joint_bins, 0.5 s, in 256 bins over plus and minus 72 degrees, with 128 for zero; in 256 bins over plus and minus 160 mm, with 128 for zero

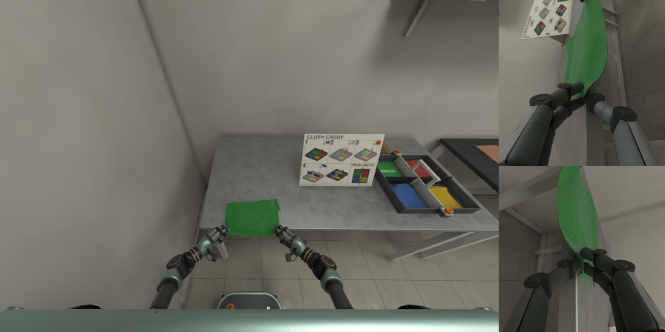R joints -14 6 66 115 -48 -117, 421 -132 814, 71 67 -23, 31 0 95, 0, tips 0 -9 147, 12 6 149, -12 5 148. L joints -14 4 66 112 -48 -116, 420 114 813, 70 -68 -23, -31 1 -95, 0, tips 0 7 147, 12 -5 149, -12 -4 148. Torso joints 851. Base. Head 0 49. Camera 130 0 1610, 66 0 -75, 0 -100 0

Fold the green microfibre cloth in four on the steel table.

125 128 135 122 131 137 0 128 141 121 128 118 122 128 118 123 126 129 135 122 130 138 0 128 117 121 128 137 123 128 137 123 128 128 128 128 128 128
